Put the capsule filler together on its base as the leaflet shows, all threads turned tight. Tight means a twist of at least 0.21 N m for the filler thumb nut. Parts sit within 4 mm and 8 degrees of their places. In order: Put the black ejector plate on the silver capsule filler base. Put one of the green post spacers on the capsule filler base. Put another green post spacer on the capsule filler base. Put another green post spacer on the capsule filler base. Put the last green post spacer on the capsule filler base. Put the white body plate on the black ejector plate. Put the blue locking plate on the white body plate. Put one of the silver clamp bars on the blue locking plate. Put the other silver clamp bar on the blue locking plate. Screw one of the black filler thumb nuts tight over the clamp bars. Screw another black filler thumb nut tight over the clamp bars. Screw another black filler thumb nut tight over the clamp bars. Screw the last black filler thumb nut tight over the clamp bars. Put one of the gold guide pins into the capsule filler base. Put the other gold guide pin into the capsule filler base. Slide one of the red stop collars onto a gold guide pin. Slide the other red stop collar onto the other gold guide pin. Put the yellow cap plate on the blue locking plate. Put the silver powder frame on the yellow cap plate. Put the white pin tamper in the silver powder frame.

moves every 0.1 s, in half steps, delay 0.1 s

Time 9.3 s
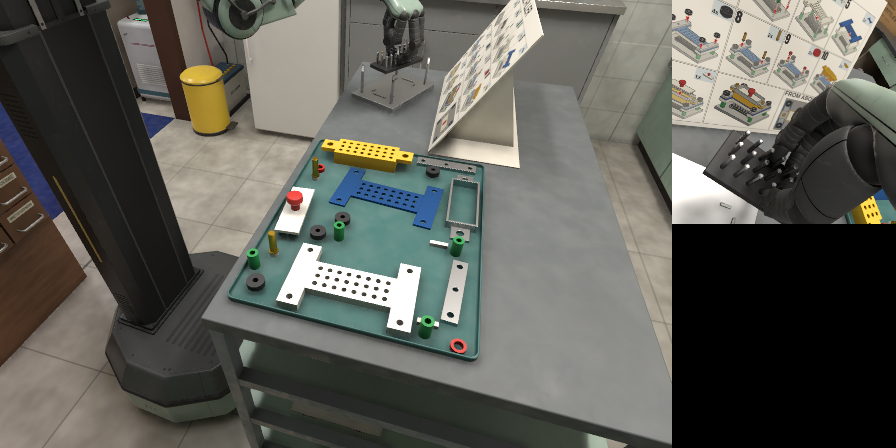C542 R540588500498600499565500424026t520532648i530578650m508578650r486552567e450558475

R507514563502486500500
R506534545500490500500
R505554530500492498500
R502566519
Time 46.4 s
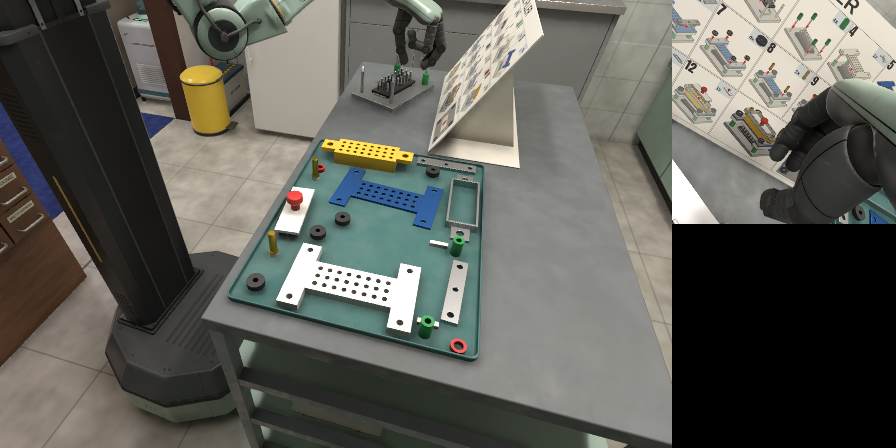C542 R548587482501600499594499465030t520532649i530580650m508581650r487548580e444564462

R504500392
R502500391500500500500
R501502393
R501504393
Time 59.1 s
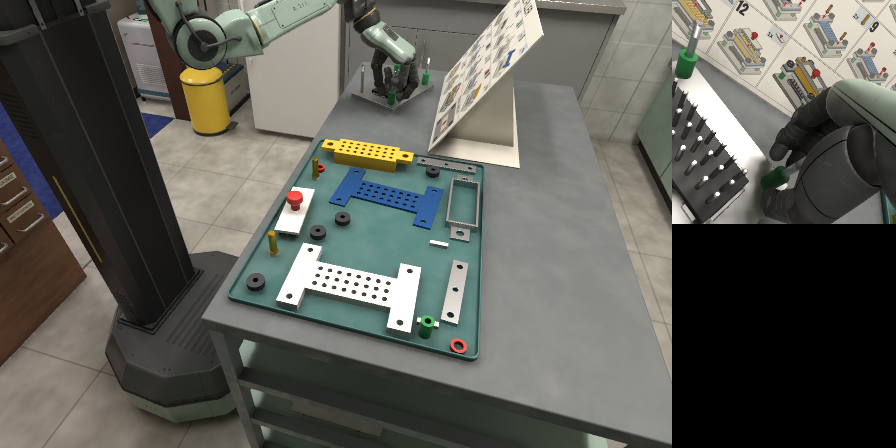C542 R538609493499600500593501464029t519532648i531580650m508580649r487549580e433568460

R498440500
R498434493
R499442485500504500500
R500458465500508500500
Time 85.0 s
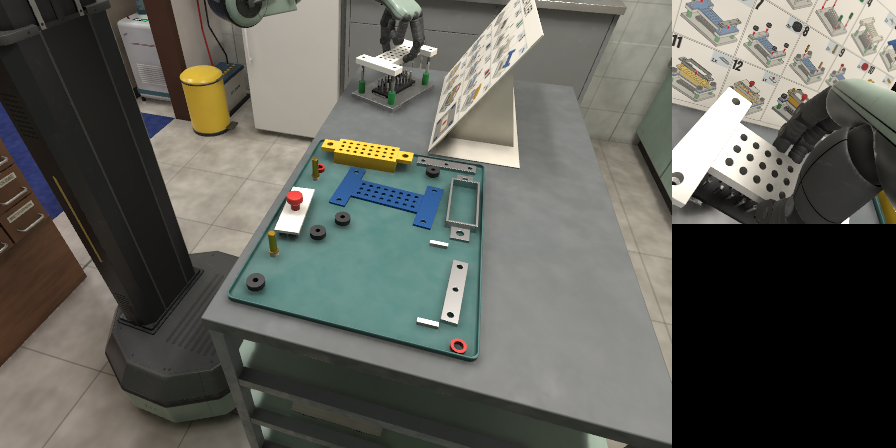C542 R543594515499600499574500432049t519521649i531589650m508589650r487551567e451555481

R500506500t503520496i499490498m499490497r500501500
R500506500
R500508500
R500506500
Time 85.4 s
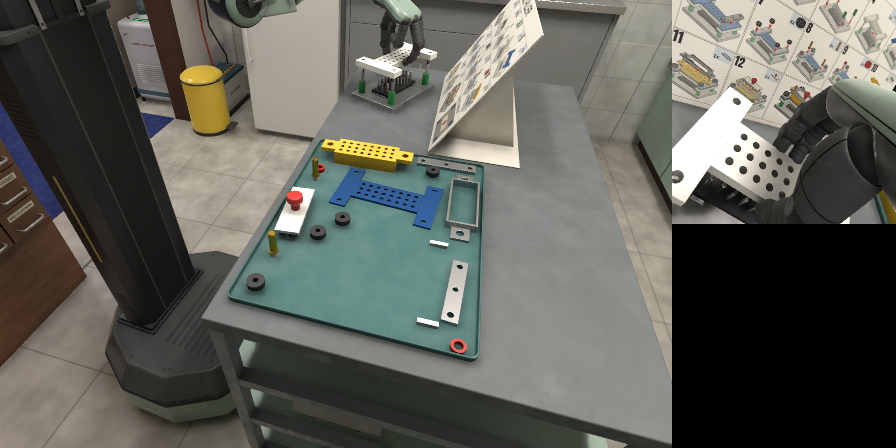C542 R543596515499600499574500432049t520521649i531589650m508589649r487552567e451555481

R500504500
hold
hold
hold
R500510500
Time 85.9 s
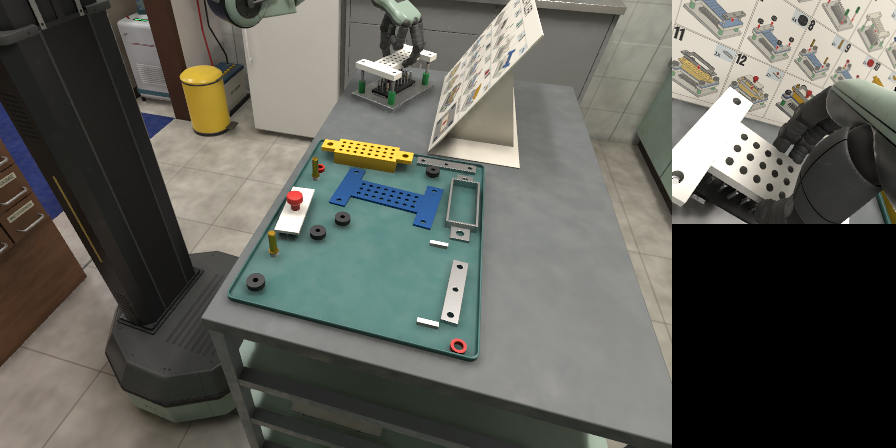C542 R543597515499600499574500432049t520521649i531589650m508589649r487552567e451555481

R500524500
R500534500
R500534500t501520497
R498532500
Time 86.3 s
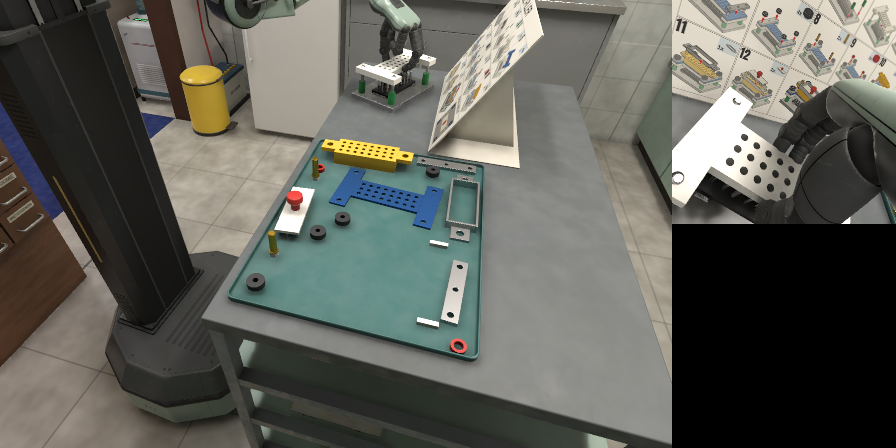C542 R543601515499600499574500432049t520521648i531588650m508588649r487552567e451555481

R500518500
R500506500
hold
hold
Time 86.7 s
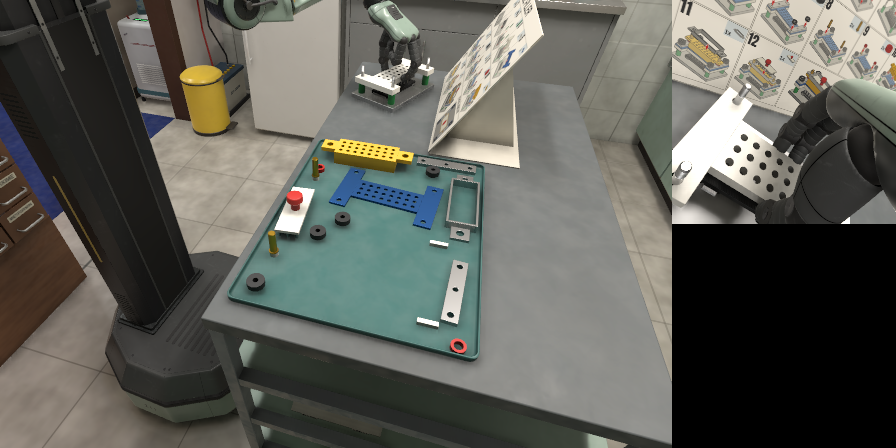C542 R543606515499600499574500432049t519521649i531588650m508588649r487552567e450556481

R500500500t501515497i500493499m500493498
Rt500505500i500498500m500498500
Rt500499500i500501500m500501500
hold
Ri500501500m500501500
Rt500499500i500501500m500501500
Rt500497500i500503500m500503500
Rt500495500i500506500m500506500r500499503
Rt500496500r500499506
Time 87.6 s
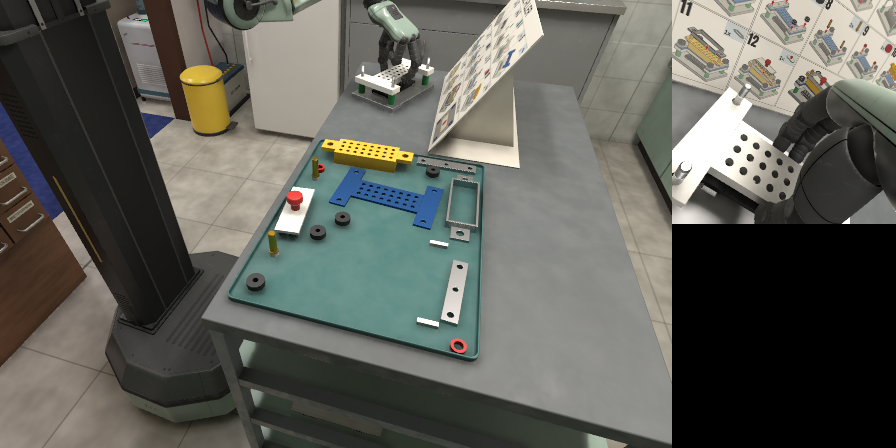C542 R543606515499600499574500432054t519518649i531591650m508591650r487552567e450556481

Rt500499500r500499506
Rr500499507
R500498500r500499506
Rr500498505
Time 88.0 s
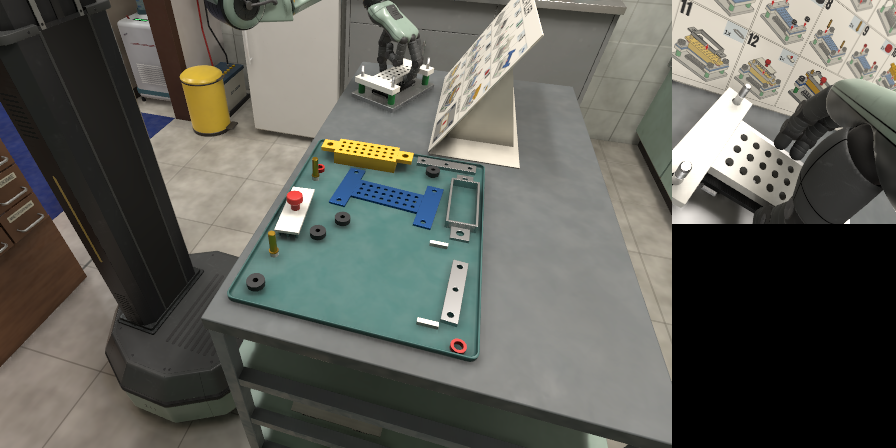C542 R543606515499600499574500432062t519515649i531596650m508596650r487550574e450556481

R500496500r500499503
hold
R498490500
R498484500
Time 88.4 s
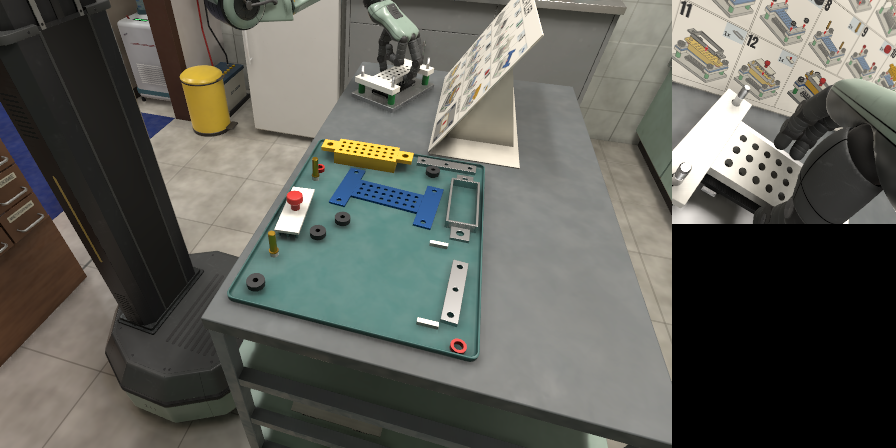C542 R543605515499600499574500432062t519515649i531596650m508596650r487549579e450556481

R500480500
R500480498
R500488498
hold
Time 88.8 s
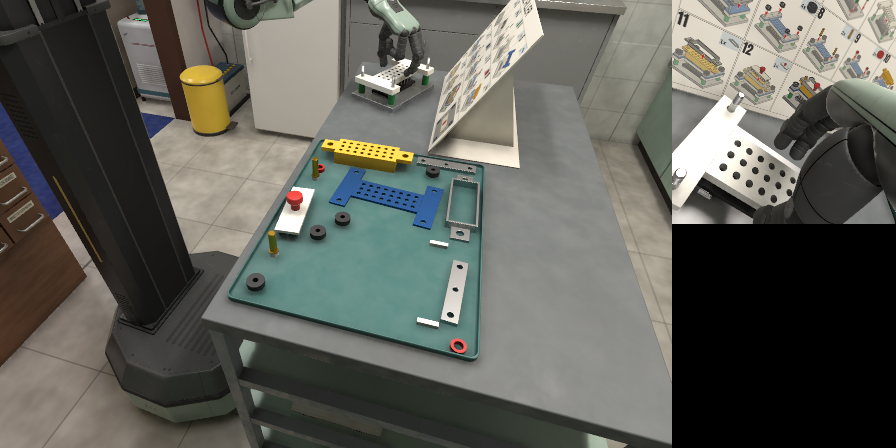C542 R543601515499600499574500432062t519515649i531596650m508596650r487549579e451556481

R500500500
hold
Ri500501500
Rt500497500i498505501m500495498
Rt500489501i495514502m499479487
Rt500479500i493519501m499463466
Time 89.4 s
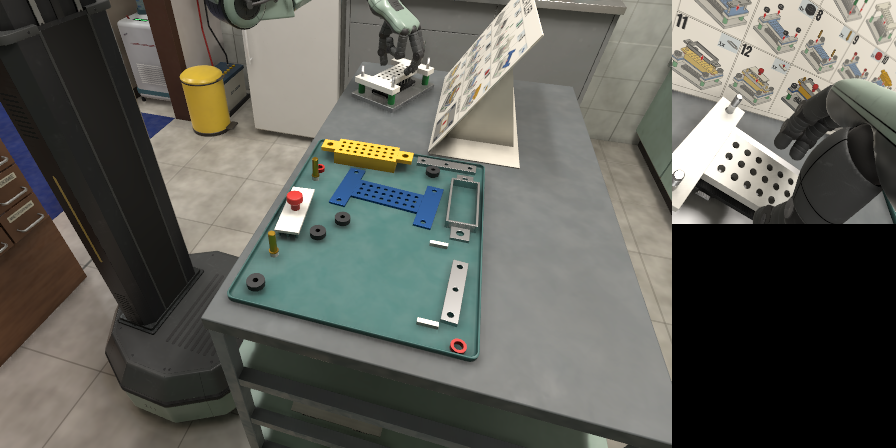C542 R543601515499600499574500432063t519515649i531598650m508596649r487549579e451556481

Rt501477499i493522498m500463450
Rt500482498i493515497m501480458
Rm501493474
Rt500497499
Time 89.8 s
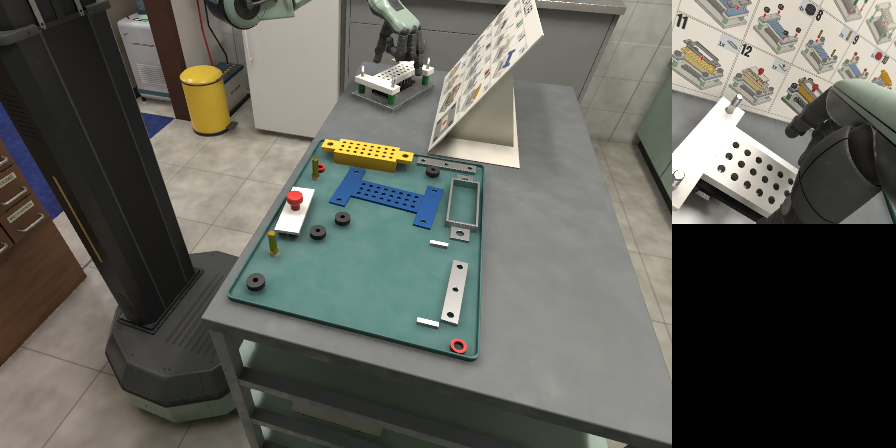C542 R543601515499600499574500432079t520490648i522623649m508554600r487549579e451556481

Rm500499495
R500496500t500501501i500498501
R499484494500498500500t500504501i500495501
R498470483500492500500t500508501i500491501
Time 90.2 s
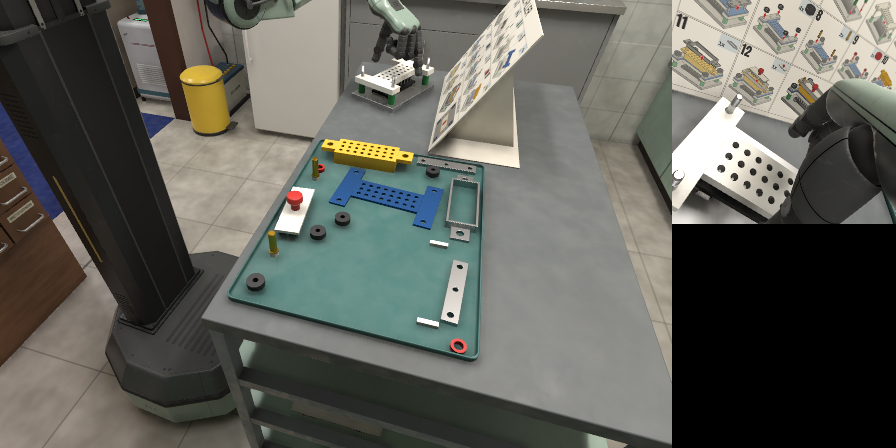C542 R543601515499600499574500432082t519487647i520623649m507553590r487549579e451556481

R494464466500484500500t500511501i500490500
R491464451500476500500t500510501i499490500
R489468436500470500500i500490499
R489472427500466500500t500505499i500490497
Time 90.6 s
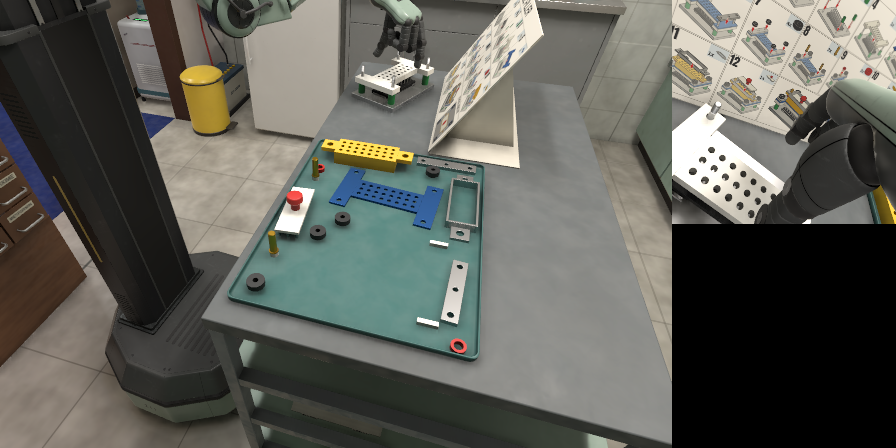C542 R542594508500600499581500441065t519498650i520610650m507553589r487549579e447559475

R487480425500464500500t500503498i500489492
R487488425500464500500t500506499i500493492
R488494423500464500500t500508500i500495492
R487494425500464500500t500509496i501496492
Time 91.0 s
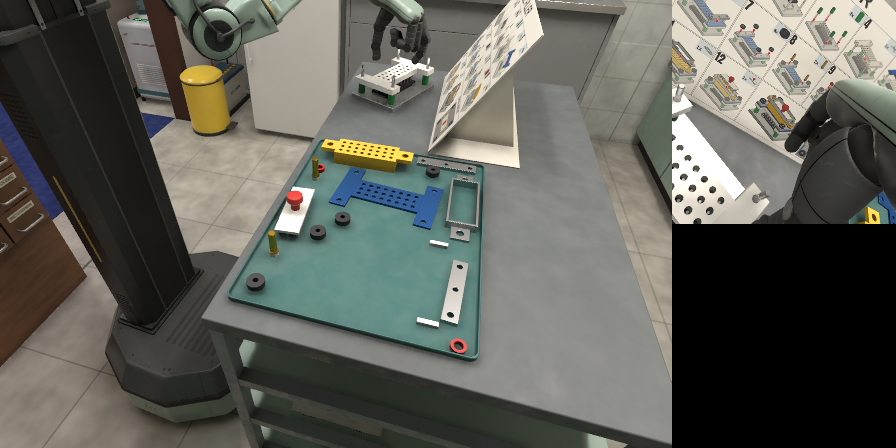C542 R539589492500600499594500465051t519504649i520596643m507553589r487549579e439566463

R487494425500464500500t501510489i502496492
R487496425500464500500t501510486i501498495
R488498423500466500500t500503493
R488500423500466500500t501503493
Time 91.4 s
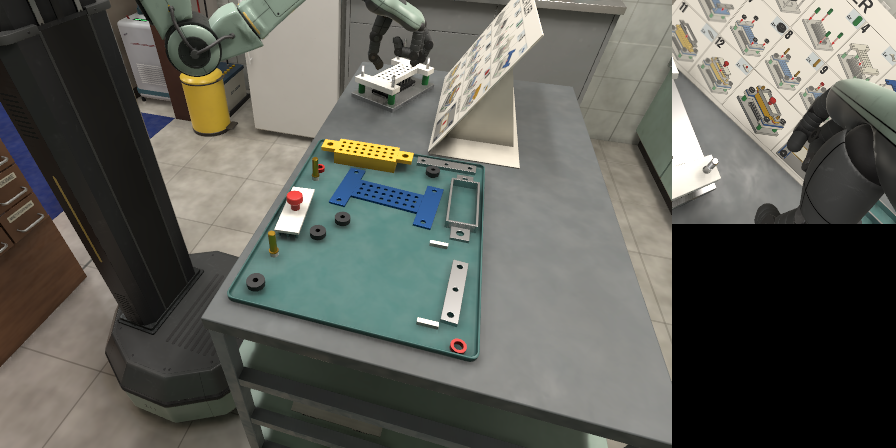C542 R536588475500600499600500493036t521517640i521592634m507553589r487549579e432569453

R487500425500464500500t499501501i500498500
R489502425500464500500t500501498i500500499
R489504425500464502500t500501497i500501500
R487504425500464502500i500501500
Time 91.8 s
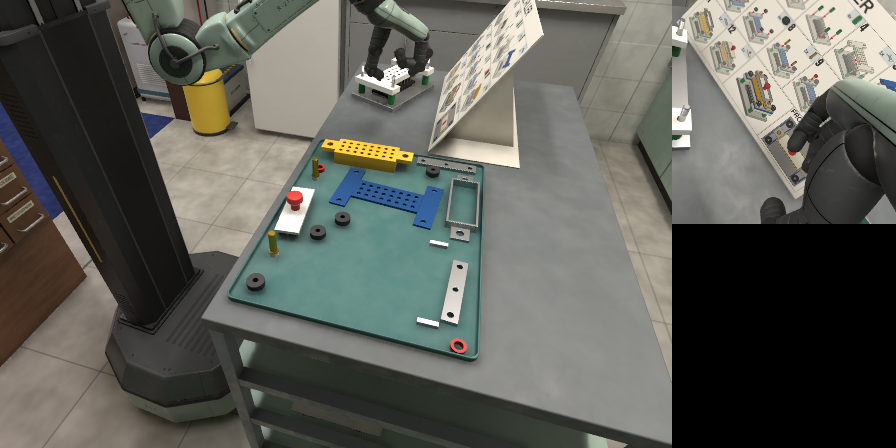C542 R534588459501600500598499520033t520520636i521591634m507553589r487549579e429570446

R488504423500464500500
R490506423500464500500
R490508423500464502500
R487512425500464502500
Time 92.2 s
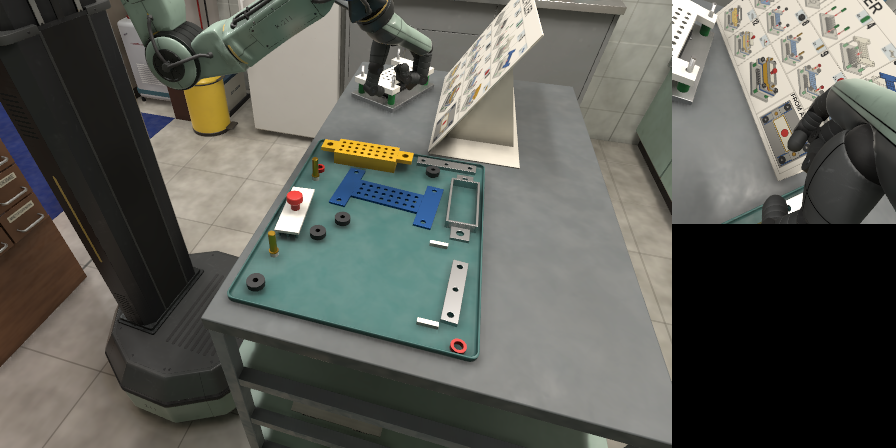C542 R531589442501600500589499546033t521521632i521592633m507553589r487549579e431570440

R487512425500464500500
R487512425500464502500
R490512423500464502500
R489512425500464502500
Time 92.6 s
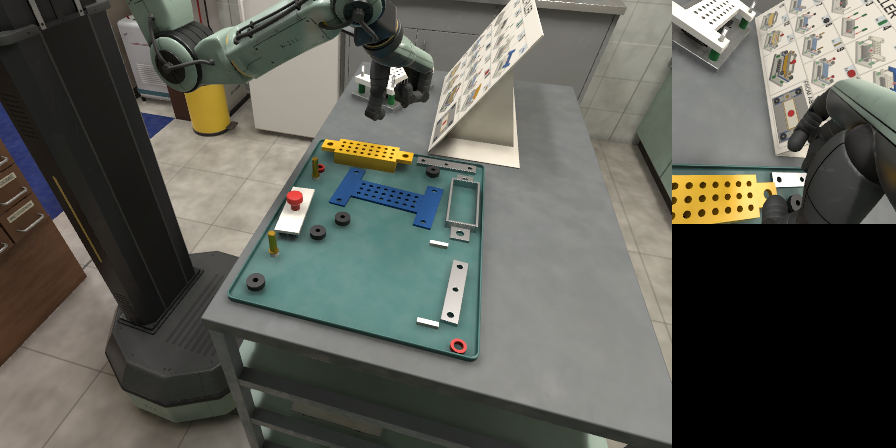C542 R528591425501600501572499569033t521521632i521592633m507553589r487549579e437567432

R489514427498466501500
R490514430498468500500
R490514440500472500500
R491514451500476502500
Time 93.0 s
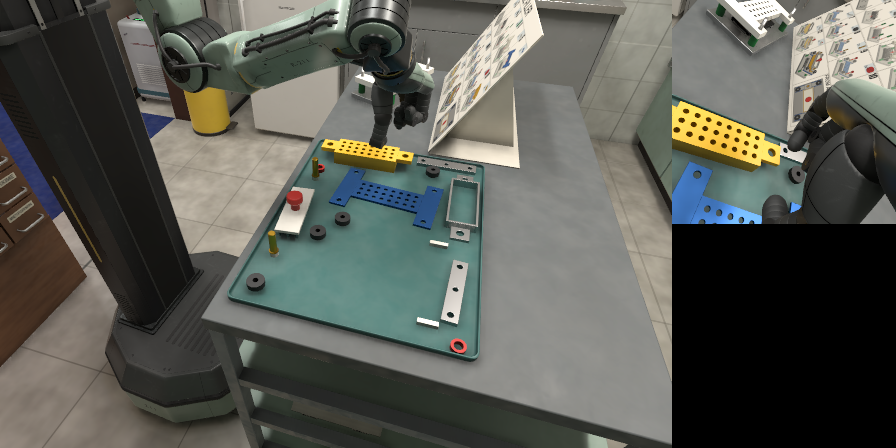C542 R526594409501600501551499586033t521521632i521592633m507553589r487549579e444563423

R496518466498484501500
R499520479498490501500
R498514491
hold
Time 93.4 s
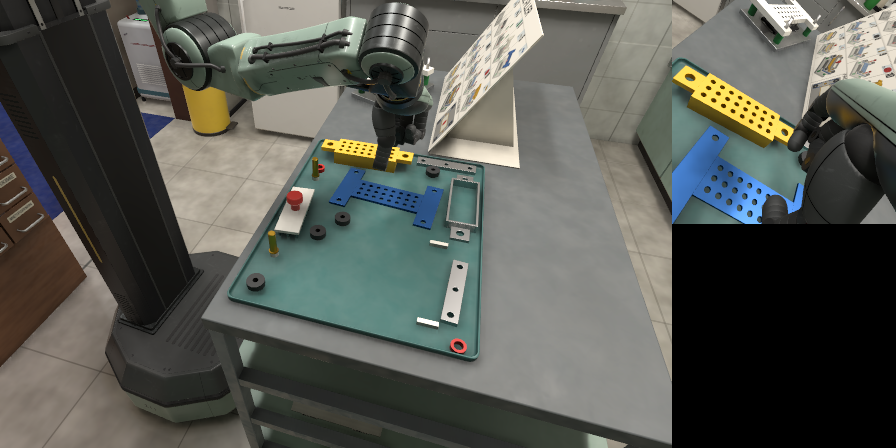C542 R525598401500600501539499592033t521521632i521592633m507553589r487549579e448559417

hold
hold
R500516500
R501536502
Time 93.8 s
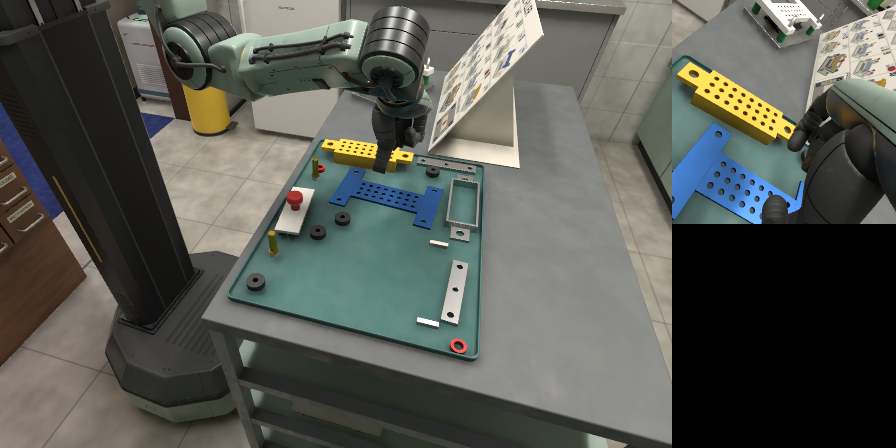C542 R524599401500600500539500592033t521521632i521592633m507553589r487549579e448559417

R500552502
R500562500
R500560500
R500550502
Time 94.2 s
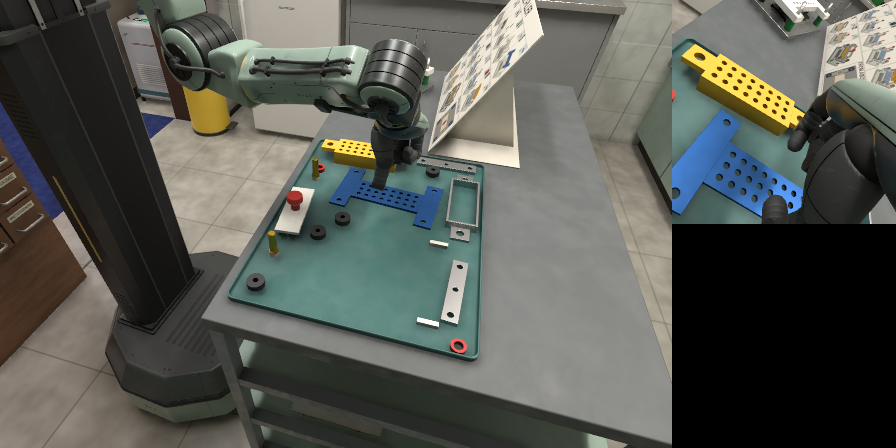C542 R524610401499600500539500592033t521521632i521592633m507553589r487549579e447560418

R500536502
R500524502
R500512500
hold
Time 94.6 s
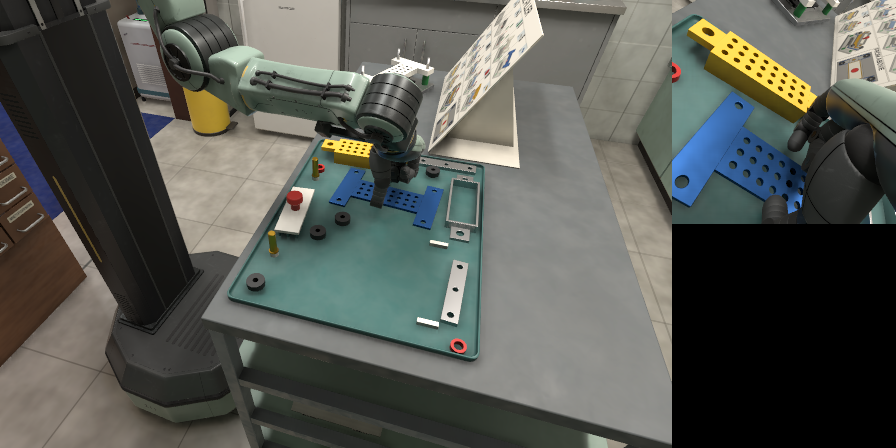C542 R525618401500600500539500592033t521521632i521592633m507553589r487549579e446560419

hold
hold
R500506500
R500510500
R500510498
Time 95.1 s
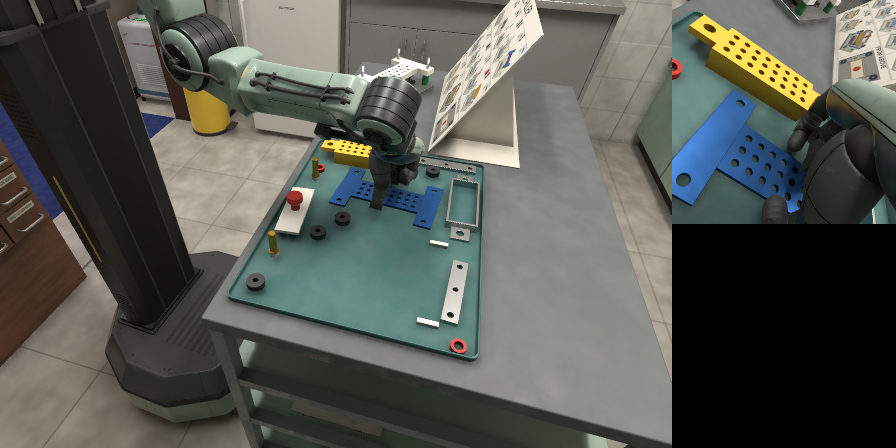C542 R524619401500600500539500592033t521521632i521592633m507553589r487549579e446561419

R500508498
hold
hold
Rt501502497i501498497
